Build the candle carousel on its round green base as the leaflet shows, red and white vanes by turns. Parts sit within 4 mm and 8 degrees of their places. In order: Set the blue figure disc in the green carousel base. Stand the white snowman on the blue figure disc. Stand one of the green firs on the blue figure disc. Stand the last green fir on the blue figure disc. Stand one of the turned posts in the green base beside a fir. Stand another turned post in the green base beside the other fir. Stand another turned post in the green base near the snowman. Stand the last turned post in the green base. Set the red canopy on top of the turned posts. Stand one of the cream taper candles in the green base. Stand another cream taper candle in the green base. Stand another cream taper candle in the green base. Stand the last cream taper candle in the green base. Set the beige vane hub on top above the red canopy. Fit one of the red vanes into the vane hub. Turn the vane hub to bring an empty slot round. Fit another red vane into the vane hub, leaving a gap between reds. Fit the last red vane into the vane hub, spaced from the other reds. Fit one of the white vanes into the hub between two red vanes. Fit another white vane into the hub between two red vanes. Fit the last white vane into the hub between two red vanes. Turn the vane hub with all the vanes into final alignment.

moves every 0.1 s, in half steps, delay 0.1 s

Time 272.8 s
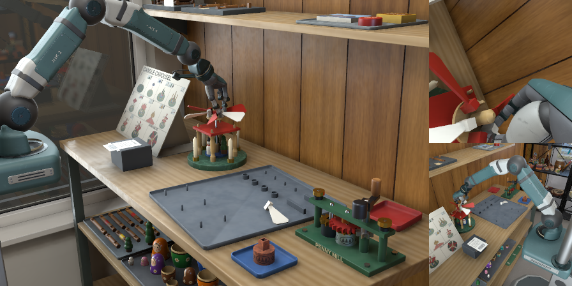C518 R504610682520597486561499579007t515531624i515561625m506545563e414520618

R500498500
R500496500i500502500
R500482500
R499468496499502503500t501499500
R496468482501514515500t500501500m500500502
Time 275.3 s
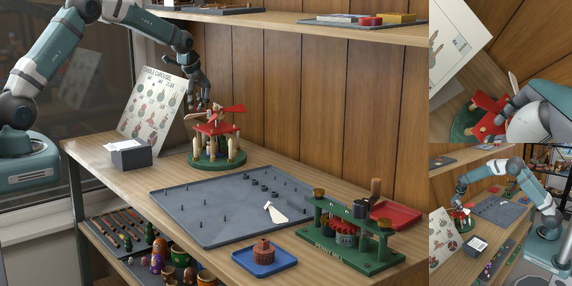C518 R482609688480597483574526563009t515530625i515563625m507544575e410519623

hold
R499482496
R499462492
R502438487
R508426479500502500500t500499500i500501501
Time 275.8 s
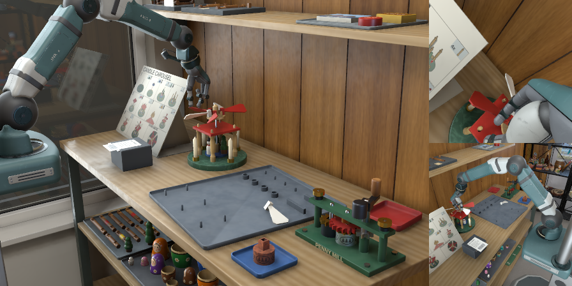C518 R482602687481597483574526562009t515530625i515563625m507544575e408517621

R524440452496504501500
R542468423494506502500i500501500
R554502400492508502500
R559522390492510502500
R560534388492510502500
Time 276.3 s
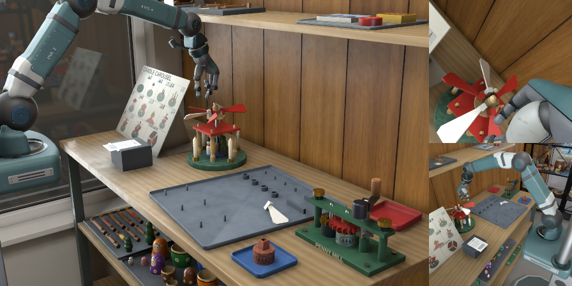C518 R492596667478596480577529556010t515529625i515564625m507544575e411515613

R561538390492510502500
R561540390493510504500
R560540388493508504500
R558542388493508504500
R558540388495508504500
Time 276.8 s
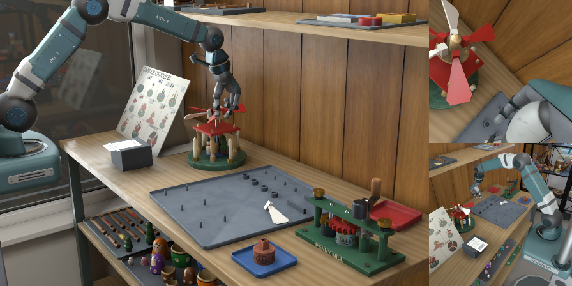C518 R507606639473593476580536548010t515529625i515564625m507544575e421520605

R560540388495508504500
R560540388495508504500
R558542388495508504500
R558540388495506504500
R558540388496506506500
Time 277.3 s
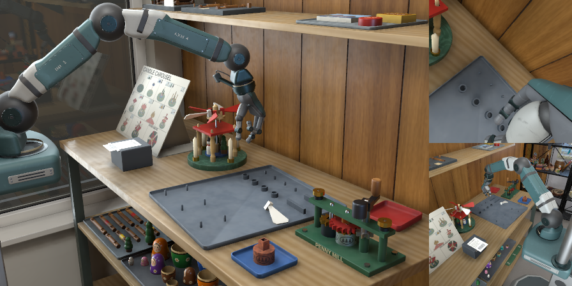C518 R522617611467591474582541540010t515529625i515564625m507544575e434531596

R559542390496506506500
R558550393497504505500
R553560399497504503500
R544578416499504503500
R533588434499502503500
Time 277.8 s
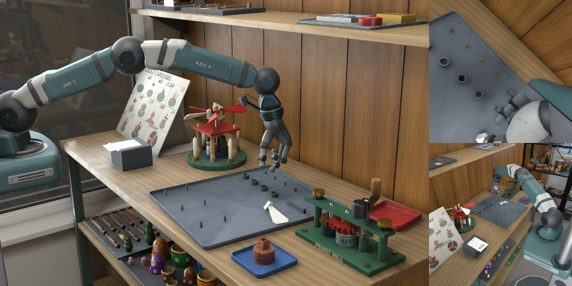C518 R536631584461588473581546535010t515529625i515564625m507544575e447554585

R519576462
R508552485
R501526497
hold
hold
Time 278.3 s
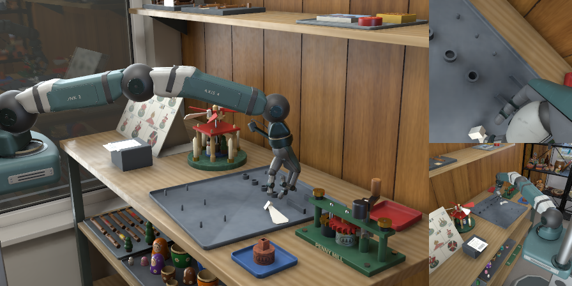C518 R538644579461588473581547535010t515529625i515564625m507544575e450565583

hold
hold
hold
R496512499500504500500
R489524497502508499500
R484528497
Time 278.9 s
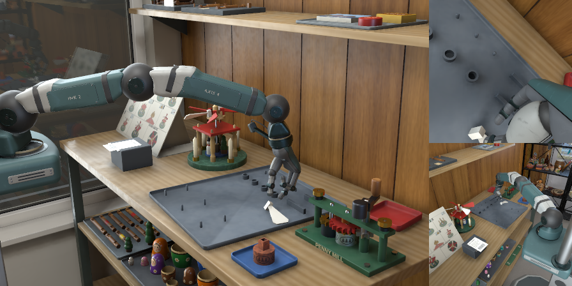C518 R538645579460588474582547533010t515529625i515564625m507544575e450564583

R483526499500502500500
R489516499
hold
hold
R498500501t500506500i500496500
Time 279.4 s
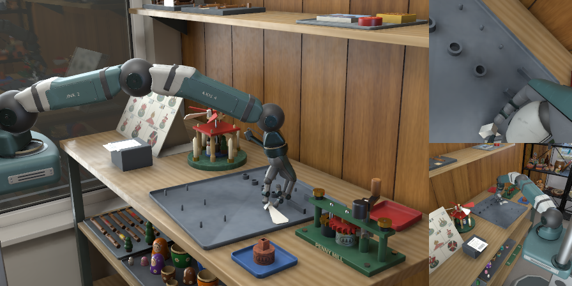C518 R535649579460588475583546532010t515529625i515564625m507544575e449562582

hold
Rt500506500i500496500
Rt500506500i500495500
Rt500506499
Rt500502500i500499500
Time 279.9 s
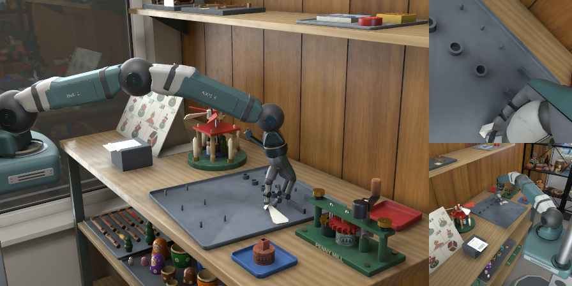C518 R535649579460588475583546532001t515536625i515560626m507544575e449562582

Rt501506498i501495498m500500499
Rt501510496i502489496m500500497
Rt501513495i502487495
Rm500500497
Rt501513496i502487496m500500497
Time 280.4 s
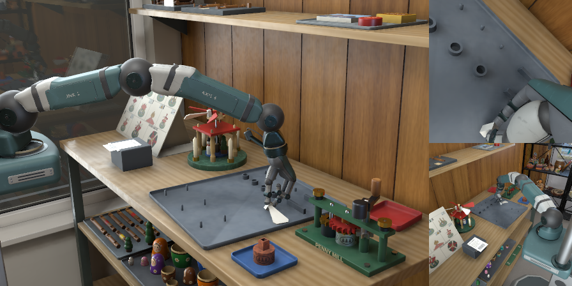C518 R535650579460588475583546532000t515537624i516559625m507544572e449562582

Rm500500497
Rm500500497
R500498500
R501482502m500500497
R498466507
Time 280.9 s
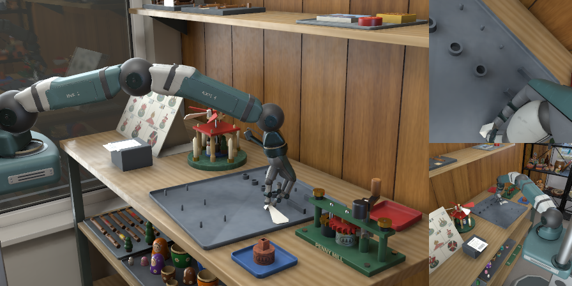C518 R535648579460588475583546532000t515537624i516558625m507544568e449561583

R489450537500494494500
R477442571501490489500m500500497
R467440599501486485500
R462444611501482483500
R462446615502480480500m500501498
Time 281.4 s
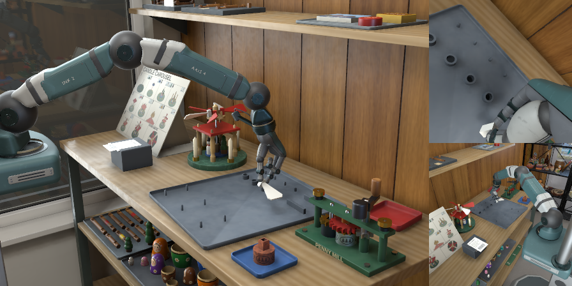C518 R529635597472592472583538541000t515537624i516558625m507544564e441540591

R461448618503482482500
R461448620505482482500
R461448620505480482500
R461448620505480484500
R461448620507480483500
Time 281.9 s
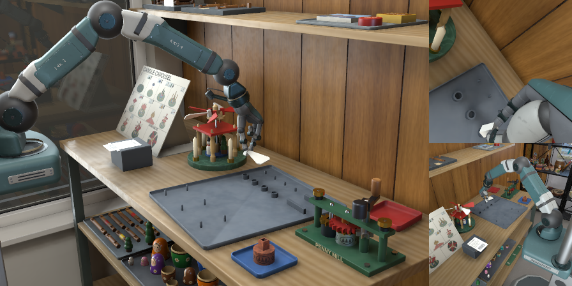C518 R520621628493596472580522556000t515537624i516558625m507545563e427524602

R461450620507480483500
R461450618507480483500
R461448618510482484500
R461448618510482484500
R461450618510480484500
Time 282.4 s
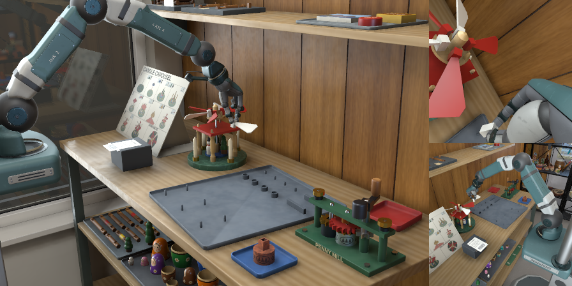C518 R511608658512597480571506571000t515537624i516558625m507545563e415517610

R460452616512482484500
R464464602510484486500
R472480583509488489500
R483504550504492494500
R492522521
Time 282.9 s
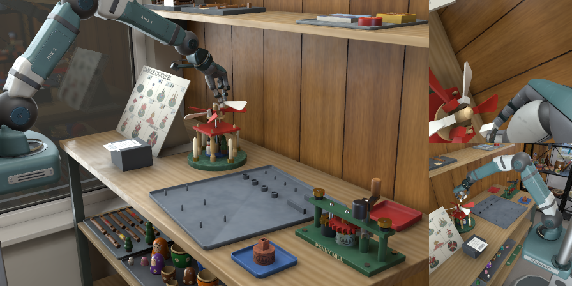C518 R504601681525596489561493579000t515537624i516558625m507545563e410515615

R496520508
R499508503502500499500
hold
hold
R499502498499498498500
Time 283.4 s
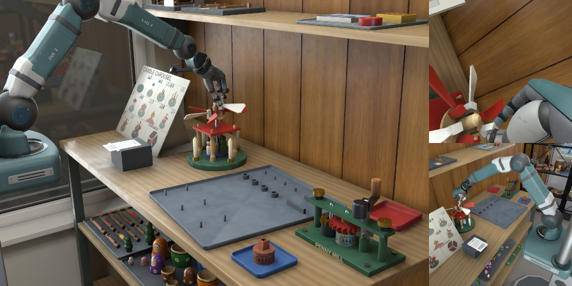C518 R504603682525596490560493579000t515537624i516558625m507545563e410516616

R499506498498496494500
R497506499
R500506500499498498500t502513495
R500506500
R500506500
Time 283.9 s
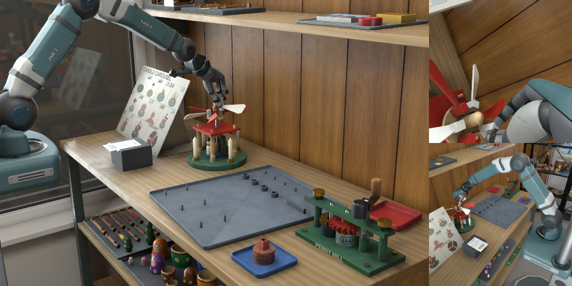C518 R504605682528595490558492581000t515537624i516559626m507545563e410516616

R499508498
R500512500
hold
hold
hold
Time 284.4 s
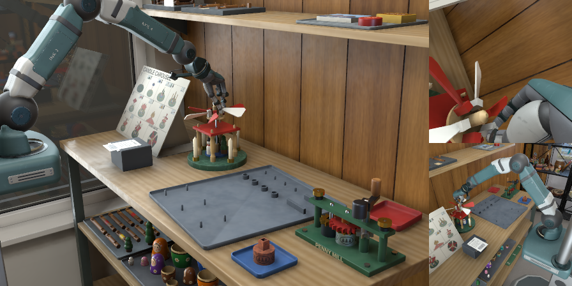C518 R504607682528595490558492581000t515537624i516559626m507545563e411517617

R499508498
R499516498
R502520499
R502518499
hold
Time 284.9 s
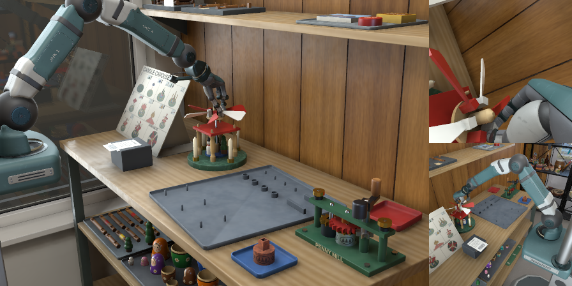C518 R504610681528595490558492581000t515537624i516559625m507545563e412518617

hold
R500502500
hold
hold
Rt502509497i502490496
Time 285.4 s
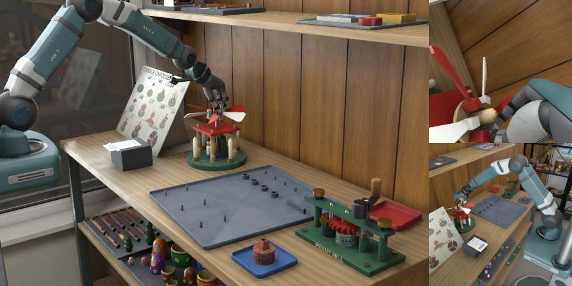C518 R504610681528595490558492581000t515537624i516559626m507545563e412518617

Rt501503499i501497499
R500500500t500499500i500501500
Rt500497500i499503500
Rt500495500i499505500
hold
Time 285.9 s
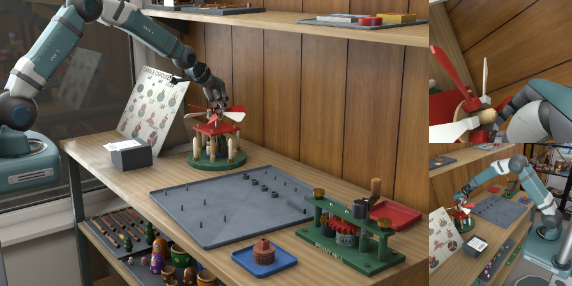C518 R504610681528595490558492581004t515534624i515561625m507545563e412518617

hold
hold
Rt501498500i500502500
hold
R500496500t501498500
R500480500
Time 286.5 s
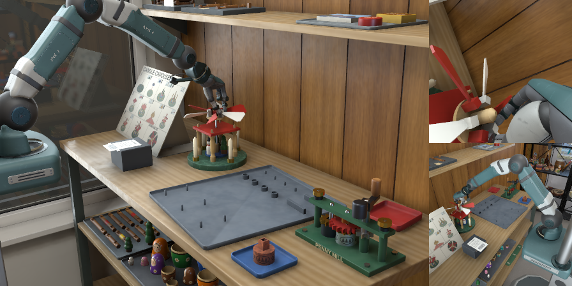C518 R504610681528595490559492581008t515532624i515564625m507545563e412518617

R500464500503502501500t501494501i500505501m500500502
R496462501507512508500i500503500m500499506
R494472506514524518500t500497500
R490484509523538531500m499500506
R489492512526548536500m499501504
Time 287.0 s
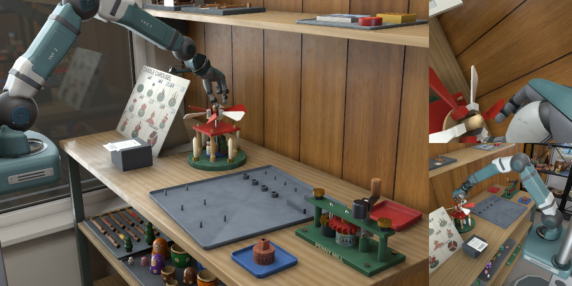C518 R502603683518598494568492573015t516527624i515568625m507544568e410516616

R489496510526546534500i500499500
R490502509519538527500i500499500m500500502
R493518504511522515500m500500502
R498530501504508505500t500503500i500495500m500499503
R500524500501502502500
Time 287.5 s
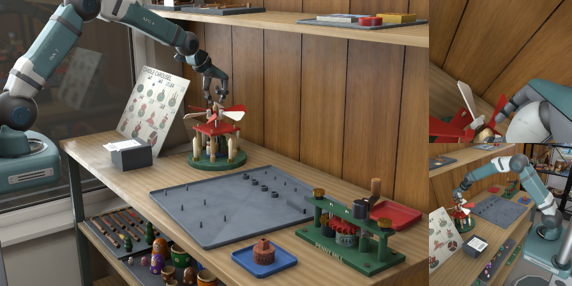C518 R499605685496600509588500547014t516527624i515567625m506545572e412518617

Ri500495500
Rt499503500i500495500
Ri500495500
Rt500503500i501495500
Rt500501500i500498499
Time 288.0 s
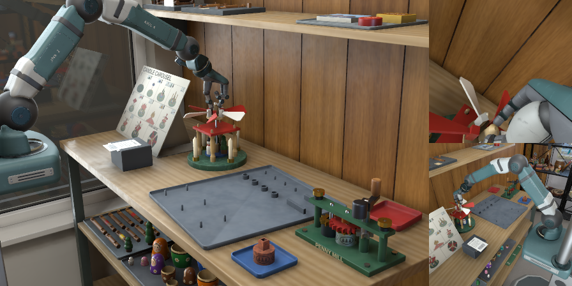C518 R499607685495599509589500546007t515530624i515561626m506544574e412518618

Rt501504499i501495498m500500498
Rm500500497
Rt501506499i501495499
Rm500500497
Rm500500497
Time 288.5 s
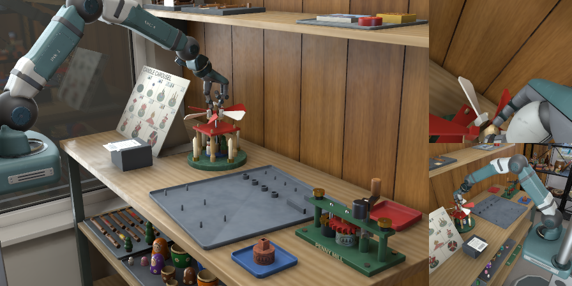C518 R499607685495599509589500546006t515530624i516560625m506544571e412518618

Rm500500497
R500500500500498500500
R500500500497494497500m500500497
R499500503492486494500
R497500503484474490500
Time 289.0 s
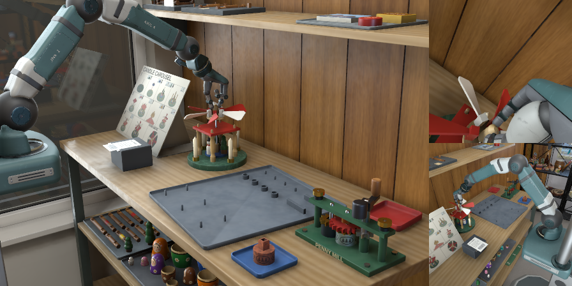C518 R499607685496600507587500549006t515531624i516560626m506544567e412518618

R497500503481466485500
R497500505479462482500
R496502506479460482500
R495502504479460480500
R494502502480460477500
